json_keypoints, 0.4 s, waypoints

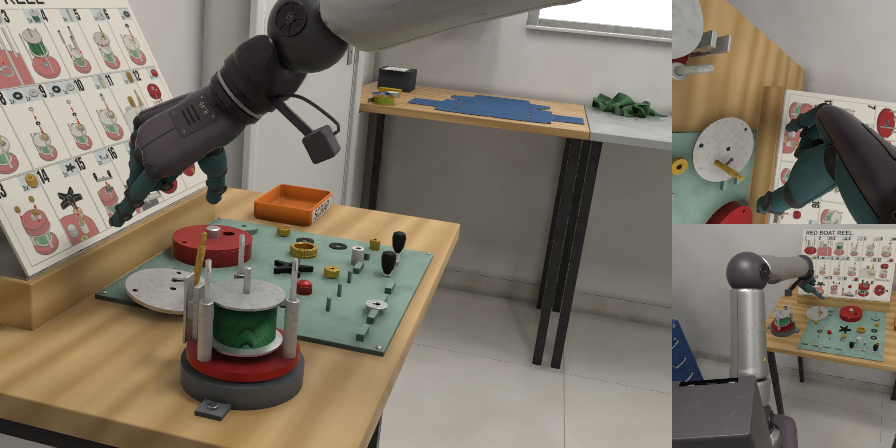R 683 -225 107, 19 -57 -80, 86 48 -14, 62, tips 15 -6 124, 15 100 126, 6 43 74, -10 40 66, -21 39 60. Base. Camera 588 554 339, -10 -95 -29, -99 8 8
{"arm": {"points": [660.1, -155.9, 203.1, 647.4, -244.6, 113.3, 718.4, -204.7, 101.6], "thumb": [14.9, -5.8, 124.1], "index": [15.0, 99.8, 125.6], "middle": [6.2, 43.3, 74.4], "ring": [-10.0, 40.2, 66.0], "little": [-21.1, 39.1, 59.6]}, "base": [0.0, 0.0, 0.000]}

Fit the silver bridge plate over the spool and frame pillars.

{"arm": {"points": [659.4, -157.0, 118.7, 647.6, -244.6, 27.8, 718.1, -204.1, 16.6], "thumb": [15.0, -5.7, 124.2], "index": [15.1, 99.7, 125.6], "middle": [6.2, 43.3, 74.5], "ring": [-10.2, 40.2, 65.7], "little": [-21.0, 39.0, 60.0]}, "base": [0.0, 0.1, 0.000]}
